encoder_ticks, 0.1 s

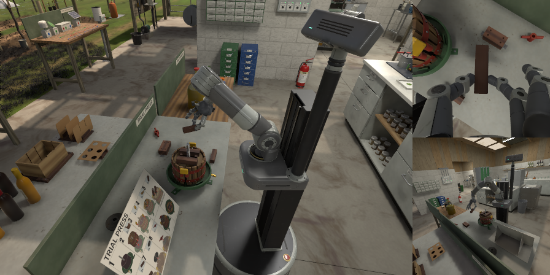R joints -1 47 -76 123 52 92 -73, 401 -336 956, 45 15 -88, 33 -94 1, 24, tips 0 -25 175, 30 95 176, 0 22 177, -30 95 176. Torso joints 743. Base. Camera 370 878 1790, -2 -79 -61, -100 2 1
2040,2580,1182,3449,2639,3090,1222,24,0,-25,175,30,95,176,0,22,177,-30,95,176,743,0,0,2048

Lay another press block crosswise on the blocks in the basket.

2005,2495,1156,3484,2518,3094,1139,9,0,-5,167,30,95,176,0,-7,164,-30,95,176,744,0,0,2048
